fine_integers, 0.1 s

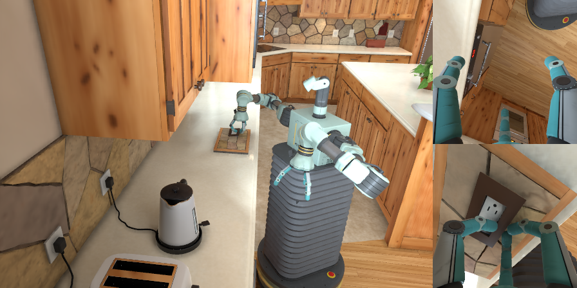R 223 -490 36, 6 1 -100, -86 52 -5, 14, tips 0 -23 133, 11 7 130, -5 7 132. L 363 319 148, 17 5 -98, -89 -42 -18, 142, tips 0 82 147, 71 -41 147, -71 -41 147. Base. Camera 1100 1232 891, -34 -83 -44, -92 38 1
22259,-48986,3597,-15171,26848,-388,1353,0,-2254,13299,1146,664,13036,-522,672,13214,36267,31924,14767,-25333,16025,-1801,14210,0,8201,14657,7106,-4101,14655,-7108,-4104,14654,0,0,0

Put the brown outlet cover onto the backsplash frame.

22229,-48884,3265,-15108,26716,-719,19,0,-1758,13002,1061,562,12969,-203,159,12865,36284,31930,14768,-25347,16035,-1804,14210,0,8201,14656,7111,-4104,14652,-7110,-4106,14652,-1,-7,-1
